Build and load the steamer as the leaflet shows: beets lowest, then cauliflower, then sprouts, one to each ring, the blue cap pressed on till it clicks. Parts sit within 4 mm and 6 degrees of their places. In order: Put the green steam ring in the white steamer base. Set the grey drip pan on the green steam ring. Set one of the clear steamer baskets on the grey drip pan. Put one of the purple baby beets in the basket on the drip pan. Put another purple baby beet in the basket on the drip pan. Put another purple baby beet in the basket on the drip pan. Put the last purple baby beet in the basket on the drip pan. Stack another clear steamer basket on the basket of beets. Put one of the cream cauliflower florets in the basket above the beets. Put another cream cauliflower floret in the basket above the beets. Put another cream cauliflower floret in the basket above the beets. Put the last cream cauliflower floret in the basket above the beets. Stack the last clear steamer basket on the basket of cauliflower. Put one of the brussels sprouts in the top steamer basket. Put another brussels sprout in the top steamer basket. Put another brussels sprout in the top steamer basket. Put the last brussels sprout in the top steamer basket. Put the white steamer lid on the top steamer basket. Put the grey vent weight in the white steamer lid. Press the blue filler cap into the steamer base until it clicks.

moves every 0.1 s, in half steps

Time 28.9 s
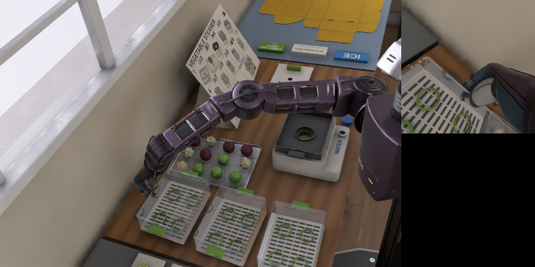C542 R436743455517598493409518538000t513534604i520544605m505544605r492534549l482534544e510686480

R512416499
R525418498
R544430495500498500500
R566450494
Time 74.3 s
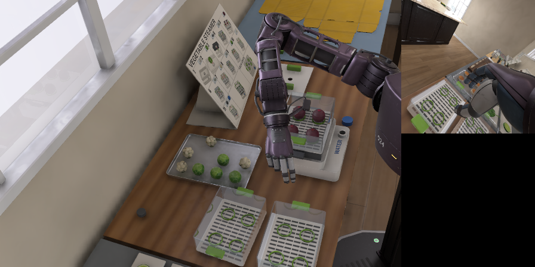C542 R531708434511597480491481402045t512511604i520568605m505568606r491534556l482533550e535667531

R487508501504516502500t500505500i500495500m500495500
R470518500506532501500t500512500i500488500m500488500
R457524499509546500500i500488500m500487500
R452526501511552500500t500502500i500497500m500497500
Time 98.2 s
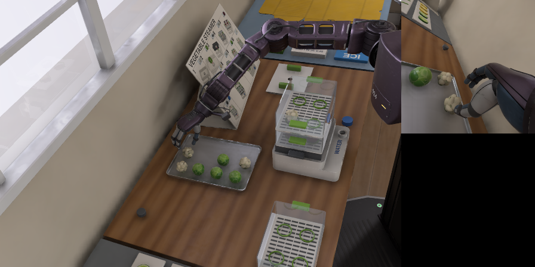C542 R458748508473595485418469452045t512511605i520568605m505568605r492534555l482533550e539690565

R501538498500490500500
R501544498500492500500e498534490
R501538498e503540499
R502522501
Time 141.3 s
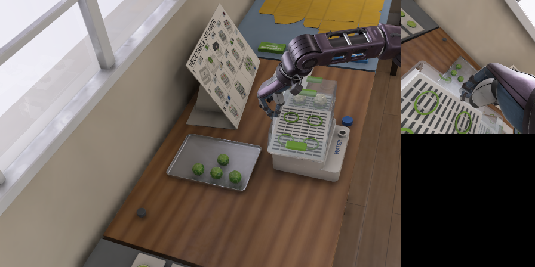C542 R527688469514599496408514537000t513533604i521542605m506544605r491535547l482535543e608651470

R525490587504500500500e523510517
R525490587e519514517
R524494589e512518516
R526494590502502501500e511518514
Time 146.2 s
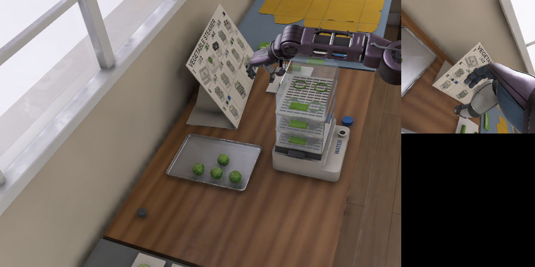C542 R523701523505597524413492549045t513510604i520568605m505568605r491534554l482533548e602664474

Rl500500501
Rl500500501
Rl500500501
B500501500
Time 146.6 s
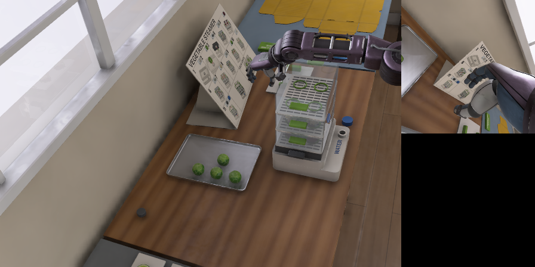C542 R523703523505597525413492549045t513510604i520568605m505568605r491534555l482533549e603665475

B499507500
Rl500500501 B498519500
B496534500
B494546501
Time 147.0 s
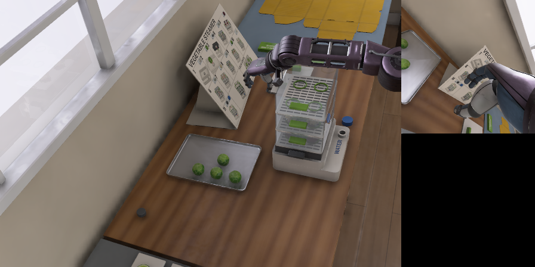C542 R519703514505597524413492549045t513510604i520568605m505568605r491534555l482533550e600665468

B493555501
Rl501500500 B493561501
B493563501
B492561501
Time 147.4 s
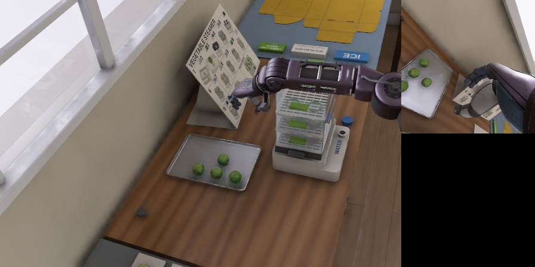C542 R508703489505597525413492548045t513510604i520568605m505568605r491534555l482533550e590665445

B493555501
B494546501
B496535501
B497522501
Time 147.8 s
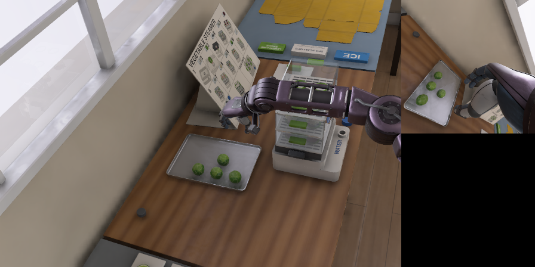C542 R501703472505597525413492548045t513510604i520568605m505568605r491534555l482533550e582665426

hold
hold
hold
hold
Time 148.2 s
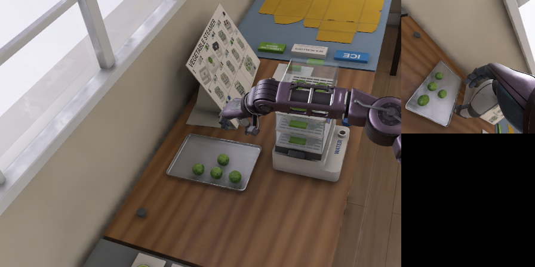C542 R501703472505597524413492548045t513510604i520568605m505568605r491534555l482533550e581665424

hold
R495522496502500501500
R497552503504500502500
R494580508505502502500
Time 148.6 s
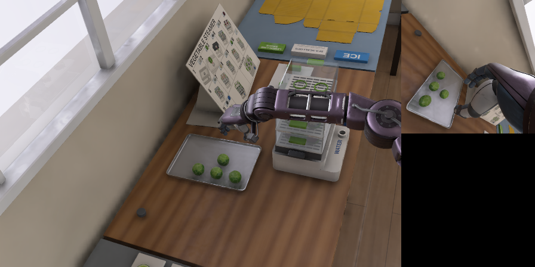C542 R500710472504596526413491548045t513510604i520568605m505568605r491534555l482533550e581667425

R492592508507502503500
R489598506507502503500
R489596506509502504500e490560509
R490598507509502504500e487564505
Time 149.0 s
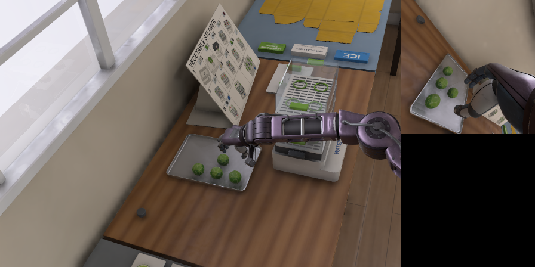C542 R497731474502595531414486549045t513510604i520568605m505568605r491534555l482533550e579677427

R492598508507502503500e485566500
R493584506505500502500e478554495
R492566503505500502500
R496538498
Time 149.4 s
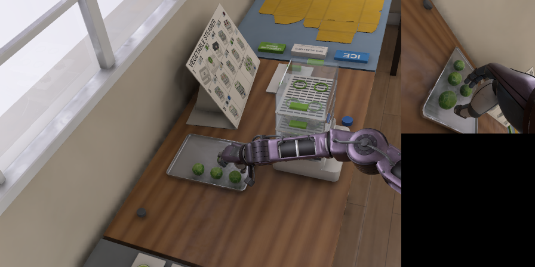C542 R496747476501594535414483549045t513510604i520568605m505568605r491534555l482533550e575688426

hold
hold
hold
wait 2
R501496498
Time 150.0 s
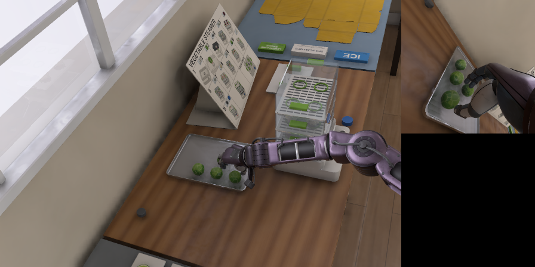C542 R496748476501594535414483549045t513510604i520568605m505568605r491534555l482533550e575690426

R500496500
hold
hold
hold
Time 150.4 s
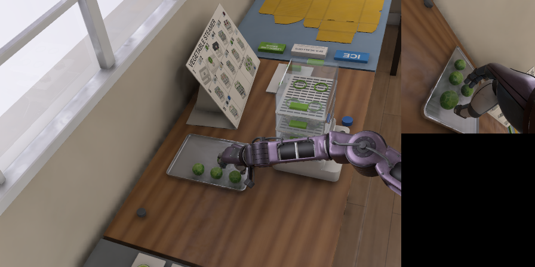C542 R496747476501594535414483549045t513510604i520568605m505568605r491534555l482533550e575690426

R502520496
R502540496
R503546499
R502538501
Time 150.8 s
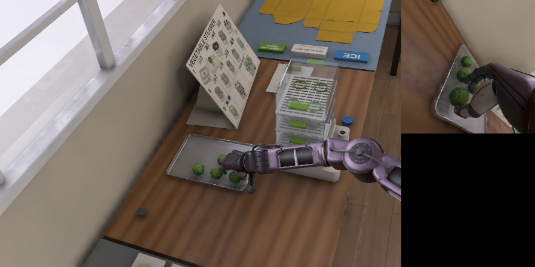C542 R496755477501594535414483549045t513510604i520568605m505568605r491534555l482533550e574694425

R501520498502502501500
hold
R502498496
hold
Rt500506500i500494500m500495500
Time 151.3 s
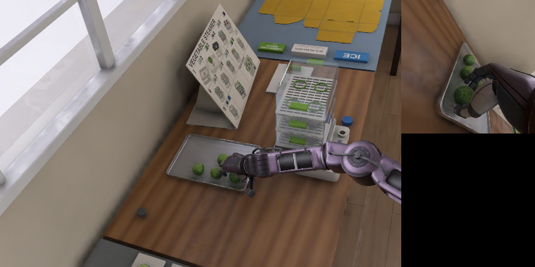C542 R496757477501593536415482549045t513510604i520568605m505568605r491534555l482533550e573696424

Rt500510500i500490500
Rt500505500i500495500m500495500
Rt500504500i500495500m500495500
Rt500501500i500498500m500499500
Rt500507499i499496499m500498499r500500499l500500499
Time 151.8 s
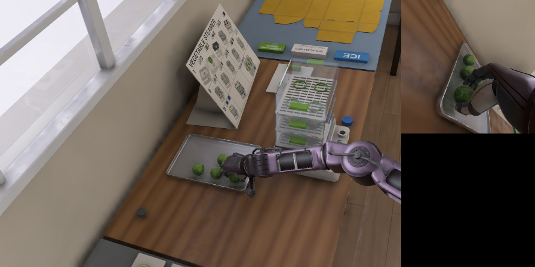C542 R496757477501593536415482549034t513515605i520561606m505562606r491534555l482533550e573696424

Rt501512498i499495499m500496499r500500497l500500498
Rt501513497m500495498
Rt501513497i499493499m500494498l501500498
Rr500500498l501500498
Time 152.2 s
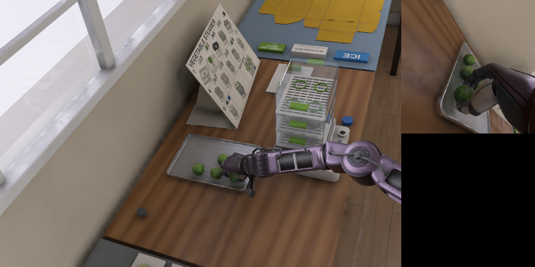C542 R496757477501593535415482549032t513517604i520561605m505562605r492534553l482533548e573696424

Ri499492499r500500498
Rm500494499r500500498l500500498
hold
R501494498r500500498l500500498
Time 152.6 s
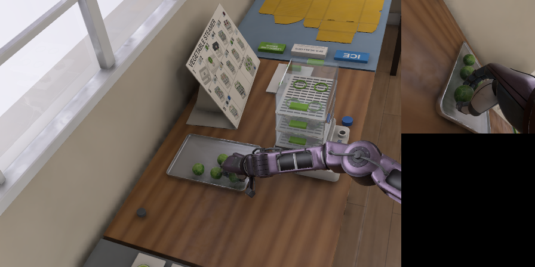C542 R496757477501593535415482549031t513517604i520561606m505562605r492534551l482533546e573696424

R501468498
R500438496
R500408496r500501498l500501499
R502392496e518438508
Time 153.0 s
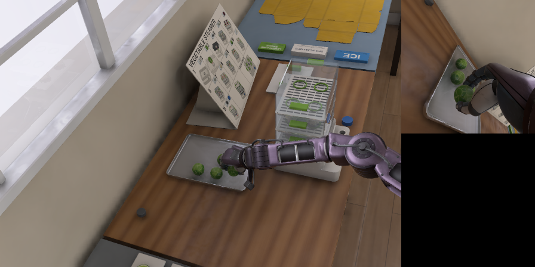C542 R496746477501593536415482549031t513517604i520561606m505561605r492534549l482534544e575690426

R502386496e514436504
R502386496e512440499
R502384496
R502386496t500512498r500501499l500501499
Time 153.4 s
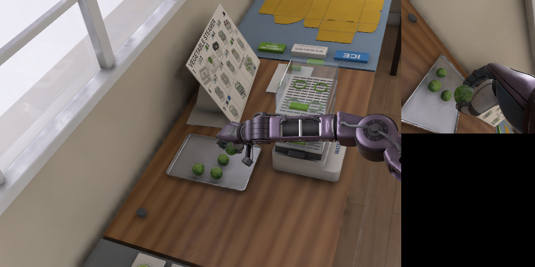C542 R496723476501593536415482549031t513517604i520561606m505561605r492535548l482534544e578677426

R504386500
R512388503500502500500
R526392509500508500500
R543400517500512500500e517454492
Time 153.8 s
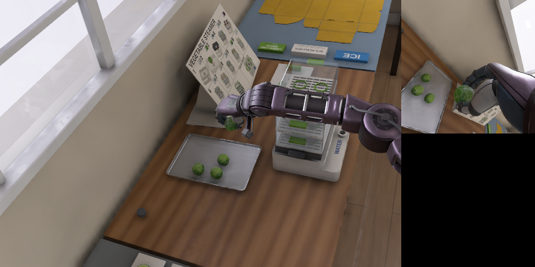C542 R497702477501594535415482550031t512517604i520560606m505561605r492535547l482535543e579668424

R563412525500518500500
R577424534501520498500
R586438538501524498500
R589448541500526500500
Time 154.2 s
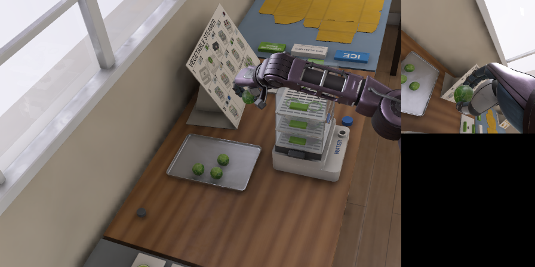C542 R511685484506594535422483560031t512517604i520560606m506561605r492535547l482535543e586661425

R593460543500526500500
R597470543500526500500
R601486544501528498500e555492513
R600500546500528500500e555498513
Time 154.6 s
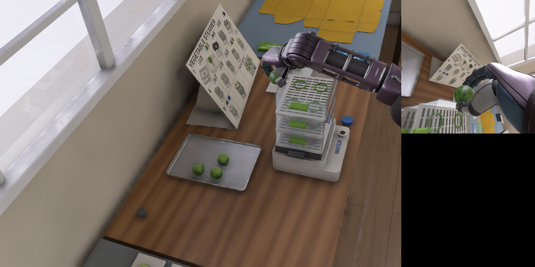C542 R533678495513594532437483576031t512517604i520560606m506561605r492535547l482535543e597658428

R598516545500528500500e555508515
R594528544500526500500e554518517
R591540542501524498500e552522516
R587550540501524498500
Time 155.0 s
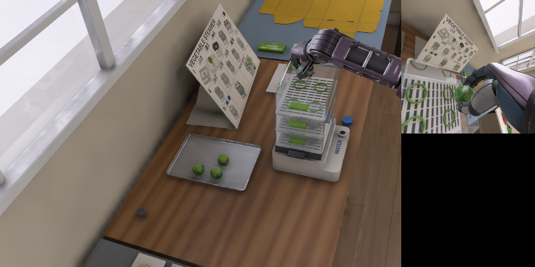C542 R553684505519594529452483586031t512517604i520560606m506561605r492535547l482535543e609661431

R568552530500520500500
R550548520500514500500
R526530509e518526510
hold
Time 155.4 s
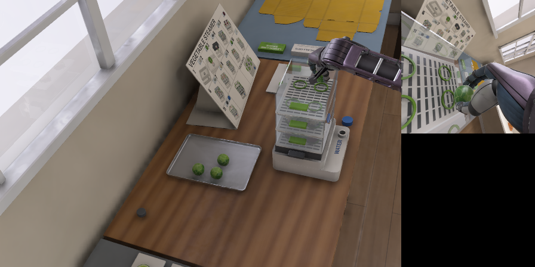C542 R564693510522594527462483591031t512517604i520560606m506561605r492535547l482535543e615666434

hold
hold
hold
hold
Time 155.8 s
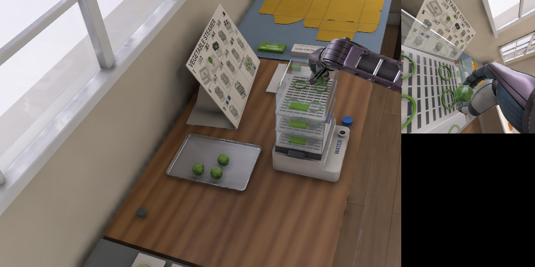C542 R564694510522594527462483591031t512517604i520560606m506561605r492535547l482535543e615667434

R499512497
R499524497
R499528497
R502524496t502513497i500493498m499494498r499501500
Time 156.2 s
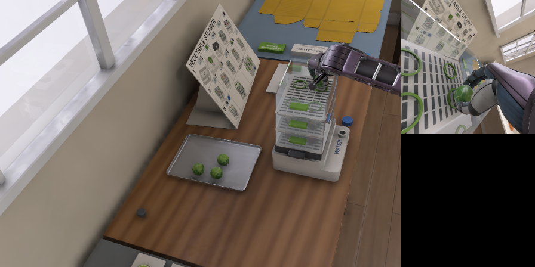C542 R564698510522594527462483591031t512517604i520560606m506561605r492535547l482535543e616669435

R502514496
hold
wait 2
Rt500506499i500497499m500497499
Rt499500500i499500500m501500500
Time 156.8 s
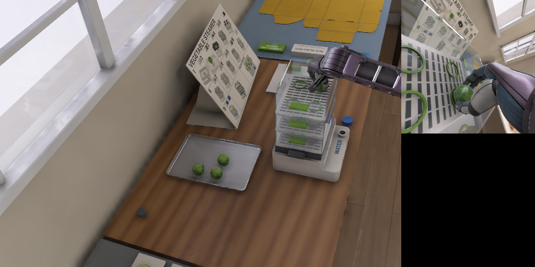C542 R564700510522594527462483591031t513517604i521560605m505561605r491536547l482535543e616669435

Rt500498500i500502500m500502500
Rt500496500i500504500m500504500
Rt500495500i500507500m500506500r500500501l500500501
Rt500495500r500500503l500500503
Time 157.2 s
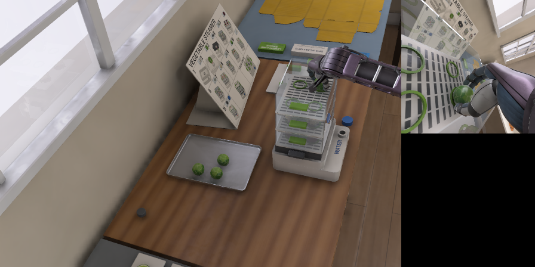C542 R564700510522594527462483591037t513514604i520563605m505564605r491536547l482535543e616669435

Rt500498500r500499504l500499503
Rr501497504l501498505
R489488491501500503500r500498505l500499503
R469472482500498504500r500499504
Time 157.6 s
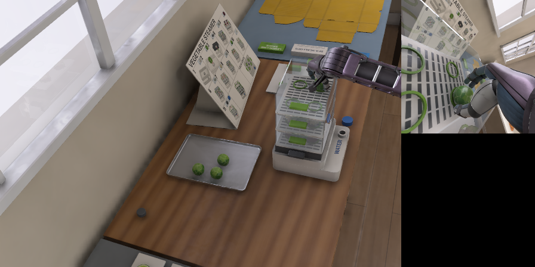C542 R563699510522594527462482591045t513511604i520568605m505568605r492534552l482534548e616669435

R447456470500494504500l500500501
R432448461501492507500
R421446457500490509500r500500501
R415448454500490511500l501500501
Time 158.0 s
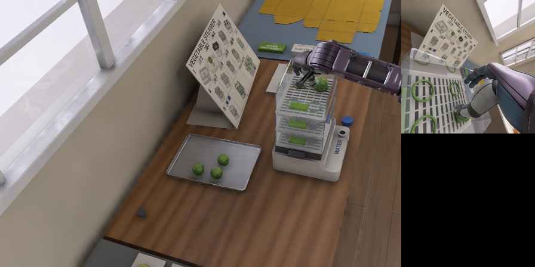C542 R550689503515595528458480589045t513511604i520568605m505568605r491534555l481534549e609665433

R413458453500488511500e451474483
R412466453500488511500
R408476451500488511500l500499501
R406492450500490511500
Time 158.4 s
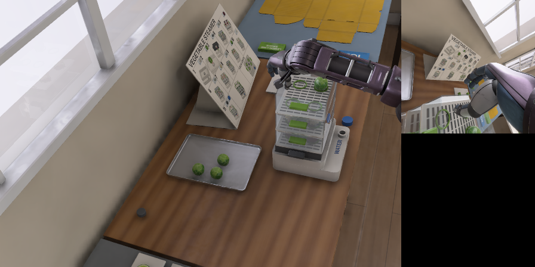C542 R531682494506596529452478585045t513511604i520568605m505568605r491534556l482533550e598660429

R408508451500490511500
R410524452500488511500
R415540454500488511500
R424558460500490511500e466520494
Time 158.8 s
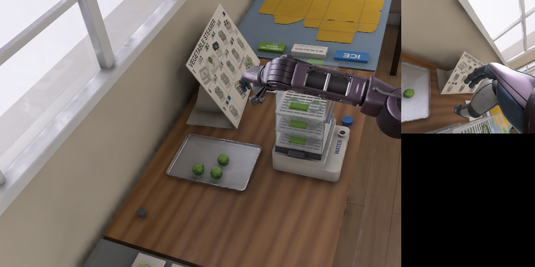C542 R512687484497596528448474581045t513511604i520568605m505568605r491534556l482533550e588663426

R438574466500492509500
R457588474499494506500
R474598484
R488602493
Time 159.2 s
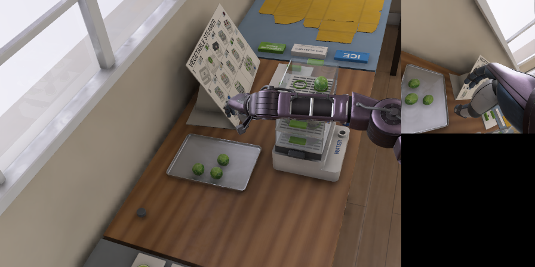C542 R502705479492596527445473579045t513511604i520568605m505568605r491534556l482533550e583670427

R497594497e498538510
R500582496e499532506
R502556495e500522504
R502526496
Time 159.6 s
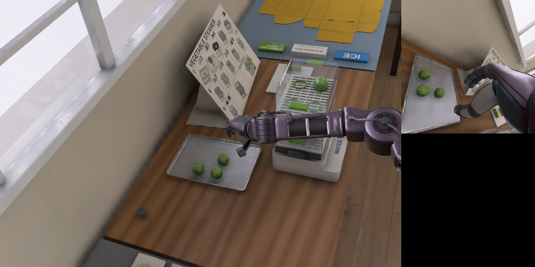C542 R501722479492596527445473579045t513511604i520568605m505568605r491534556l482533550e582676428

hold
hold
hold
B504498500
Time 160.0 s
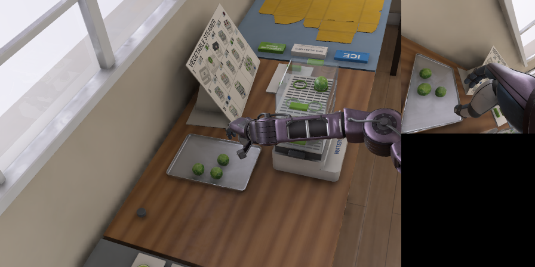C542 R501723479491596527445472579045t513511604i520568605m505568605r491534556l482533550e582677428

B515493499
B530487498
B541482497
B544481497
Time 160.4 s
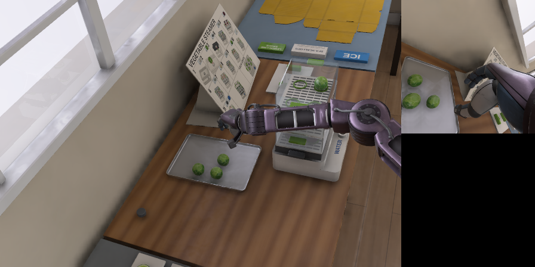C542 R495722488491596528446472579045t513511604i520568605m505568605r491534556l482533550e576677438

B539483498
B526489499
hold
hold
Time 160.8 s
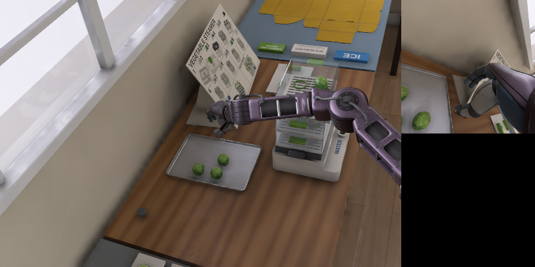C542 R487723500492596527446473580045t513511604i520568605m505568605r491534556l482533550e569676449

hold
hold
hold
hold
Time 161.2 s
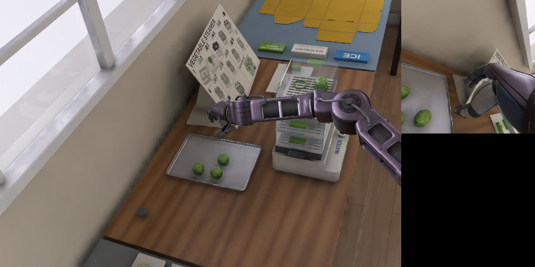C542 R488723499492596527446473580045t513511604i520568605m505568605r491534556l482533550e569677448

hold
hold
hold
hold
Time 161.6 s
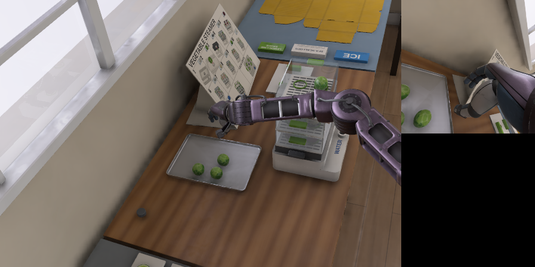C542 R488723499492596527446472580045t513511604i520568605m505568605r491534556l482533550e569677448

R485518489499498502500
R469538482500496504500
R453556473499494506500
R444568469499494506500
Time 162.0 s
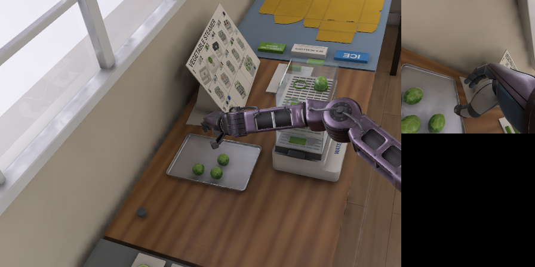C542 R481732495488596526445471578045t513511604i520568605m505568605r491534556l482533550e564681446

R440572467499492506500
R440572467499492506500
R449562471499494506500
R459548478499496506500
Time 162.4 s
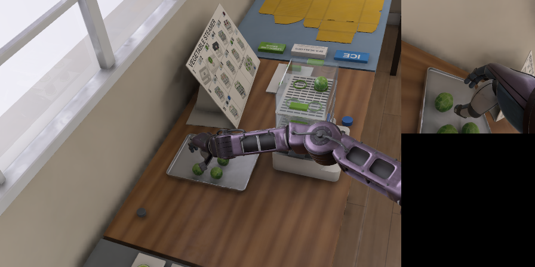C542 R469746489483595525442470576045t513511604i520568605m505568605r491534556l482533550e554693440

R478526486500496504500
R494508493501498503500
hold
R503498499
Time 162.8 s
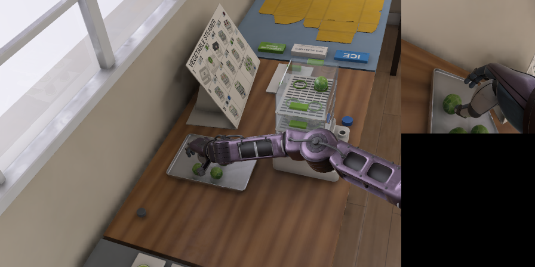C542 R467748489481595525442469575045t513511604i520568605m505568605r491534556l482533550e551696437

hold
hold
R500518496
R502538496
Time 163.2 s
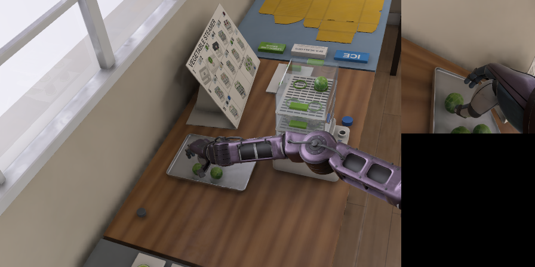C542 R467751488481595525442469575045t513511604i520568605m505568605r491534556l482533550e551697437

R501544498
R499538497
R500520496
R502506496
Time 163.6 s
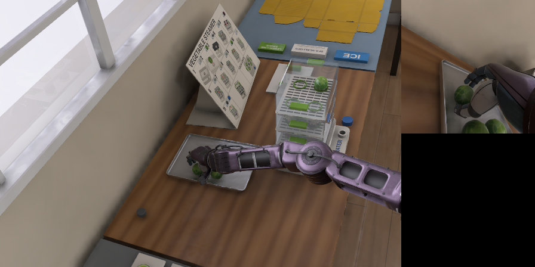C542 R467757488481595525442469575045t513511604i520568605m505568605r491534556l482533550e549703434

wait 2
Rt500505500i500495500m500495500
hold
Ri500495500m500495500
Rt500504500i500495500m500495500
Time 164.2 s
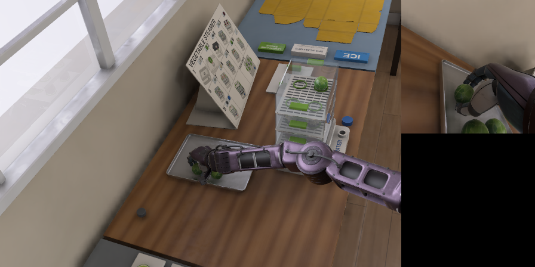C542 R467757488481595525442469575037t513514604i520564605m505564605r491534556l482533550e549703434

Rt499501500i500495500m500495500
Rt499500500i499500500m500499500
Rt500505499i499499499m500499499r500500499l501500499
Rt501511498i499498499m500497498r500500498l501500498
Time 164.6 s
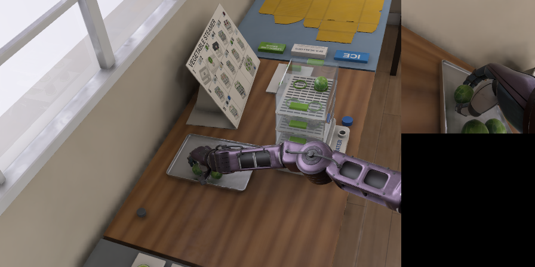C542 R467757488481595525442469575035t513514604i520562605m505562605r491534555l482533550e549703434

Rt501513498i500495499m500495498r500500497
Rl501500498
Ri500494499m500494499r500500498l501500498
Ri499494499r500500498
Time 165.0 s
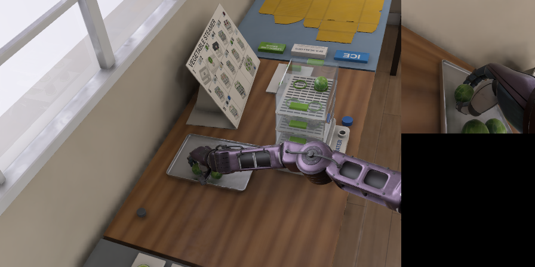C542 R467757488481595525442469575032t513517604i520562605m505562605r492533553l483533548e549703434

Rr500500498l500500498
R503494499r500500498l500500498
R511470500e513468521
R520440504500502500500t500511498r500500498l500500498
